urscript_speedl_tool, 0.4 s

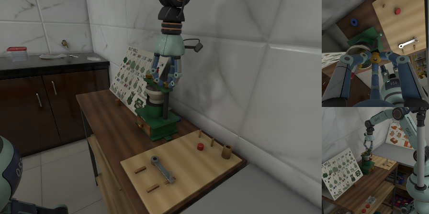R 28 174 527, -2 100 3, -40 2 -92, 22, tips 0 -19 146, 16 10 146, -17 9 146. Base. Camera 394, 2 45 89, 100 -4 0

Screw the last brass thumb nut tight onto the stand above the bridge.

speedl(in_tool([0.000, 0.000, 0.000, 0.00, -0.01, 1.06]), a=5)
rq_move(219)
set_thumb([0.000, -0.030, 0.013])
set_index([0.041, 0.020, 0.020])
set_middle([-0.040, 0.021, 0.021])
set_base([0.000, 0.000, 0.000])
